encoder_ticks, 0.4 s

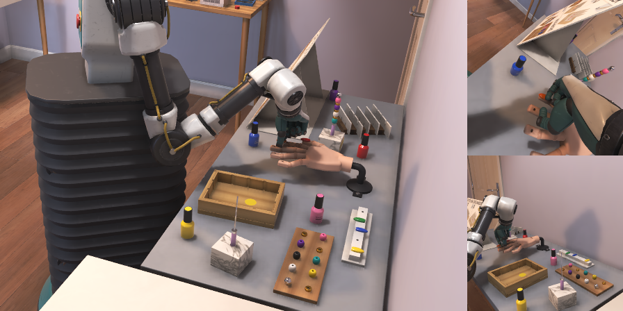R joints 10 4 123 30 -104 -39, 413 -167 62, -3 -5 -100, 61 79 -6, 8, tips 18 29 107, 18 62 105, 7 44 74, -10 40 66, -21 39 59. Torso joints 295. Camera -131 -1349 761, 28 82 -50, 96 -28 7
2165,2088,3442,2390,868,1606,8,18,29,107,18,62,105,7,44,74,-10,40,66,-21,39,59,295

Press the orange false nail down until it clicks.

2173,2115,3468,2409,845,1662,14,18,29,106,15,73,115,7,44,74,-10,40,65,-21,39,59,294
